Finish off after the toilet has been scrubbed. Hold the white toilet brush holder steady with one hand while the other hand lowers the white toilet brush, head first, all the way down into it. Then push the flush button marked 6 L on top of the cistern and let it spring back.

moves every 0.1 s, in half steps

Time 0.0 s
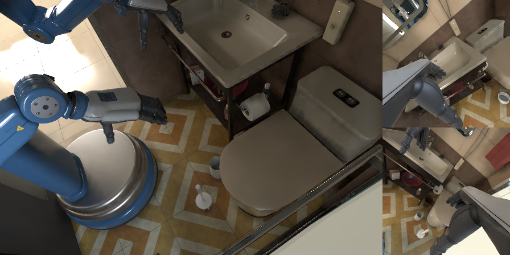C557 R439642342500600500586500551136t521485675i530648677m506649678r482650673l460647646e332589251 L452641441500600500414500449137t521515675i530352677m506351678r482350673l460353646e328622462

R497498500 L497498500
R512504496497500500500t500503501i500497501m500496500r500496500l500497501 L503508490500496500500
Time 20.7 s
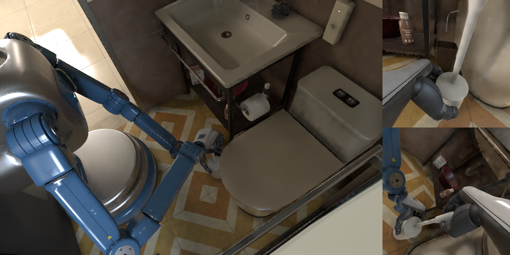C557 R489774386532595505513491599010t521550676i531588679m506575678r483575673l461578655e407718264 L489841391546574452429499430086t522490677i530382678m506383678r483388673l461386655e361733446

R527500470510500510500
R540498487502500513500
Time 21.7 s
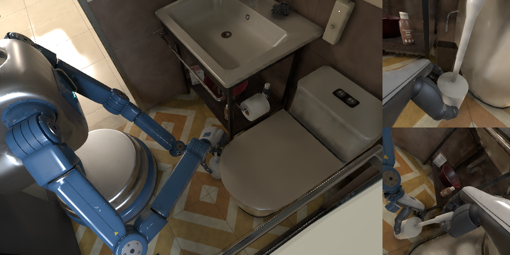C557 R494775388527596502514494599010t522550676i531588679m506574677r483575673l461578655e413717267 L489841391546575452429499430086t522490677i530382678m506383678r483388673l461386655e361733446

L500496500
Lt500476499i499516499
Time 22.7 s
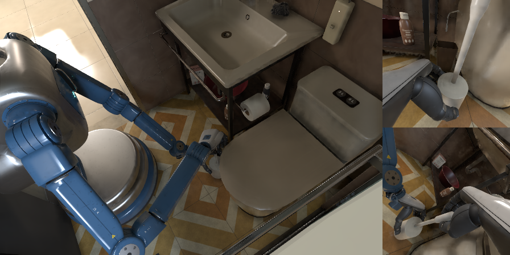C557 R493775387527596504514492599014t522548676i531590679m506576677r483577673l461580655e413716266 L489841391546574452429499430091t521493677i530380678m506382678r483387673l461384655e361733446

Rt500493499i500506499m500509500r500508500l500509500 Lt501506500i500493500m500491500r500491500l500491500
Rt500490500i499509499m500515500r500510499l501511500 Lt500508500i500490500m500488500r500485500l501489499
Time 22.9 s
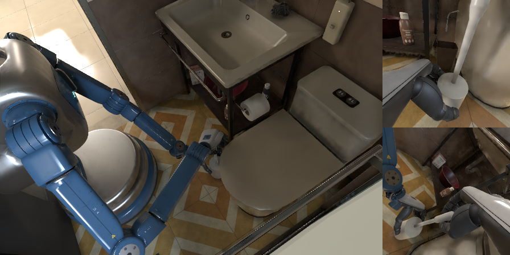C557 R494775387527596504514492599020t522545676i531593679m506580677r483581673l461584655e413716266 L489841391546574452429499430096t522495677i530377678m506378678r482383673l461379656e361733446

Rt500489500i499509499m500516500r500511499l501513500 Lt500509500i500489500m500488500r500483500l501488497
Rt500490501i499509500m500515501r500512500l500513500 Lt499507500i500491500m500491500r500486500l500490496
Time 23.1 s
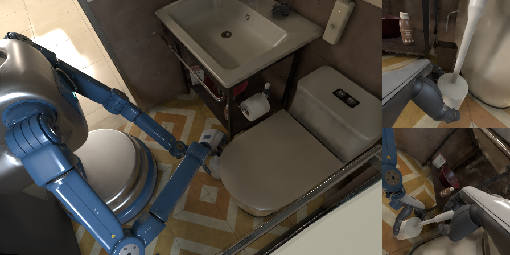C557 R494775387527596504514492599036t522538676i530599678m506591677r483588672l461592655e413716266 L489841391546574452429499430111t522501677i530369678m505369678r482371673l462371654e361733446

Rt500490501i500509501m500513501r500514501l500515500 Lt500503500l499491497
Rt500489500i500510500m500512500r500515501l500514500 Ll499496499
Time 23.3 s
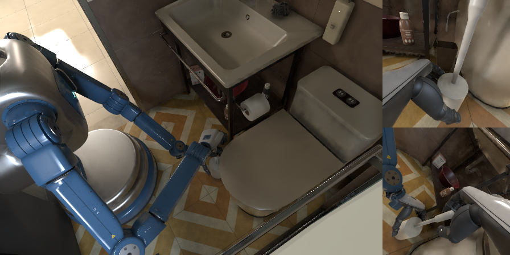C557 R494775387527596504514492599049t521532677i530605678m506600678r483597673l461602655e413716266 L489841391546574452429499430119t521504677i530364678m505365678r482364673l461365652e361733446

Rt500489500i500510500m500511500r500515500l500512500 Lt500499500l500497499
Rt500489500i500510500m500511500r500514500l500509500
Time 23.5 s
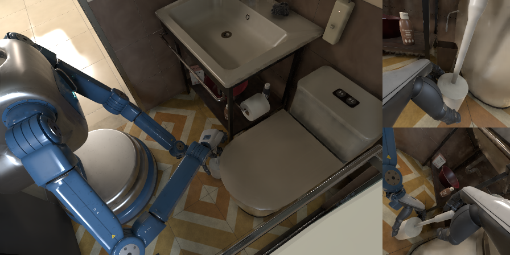C557 R494775387527596504514492599064t521525677i530612678m506608678r482607673l461611655e413716266 L489841391546574452429499430119t522504677i530364678m505364678r482363673l461363651e361733446

Rt500489500i500510500m500510500r500512500l501507500
Rt500489500i500510500m500511500r500511500l500510500
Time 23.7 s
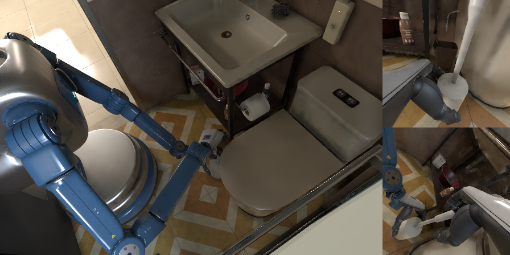C557 R494775387527596504514492599077t521518677i530618678m506615678r482615673l461616655e413716266 L489841391546574452429499430118t521504677i530364678m505364678r482363673l461362651e361733446

Rt500489500i500511500m500511500r500511500l500512500
Rt500489500i500511500m500511500r500511500l499511499 L500496500
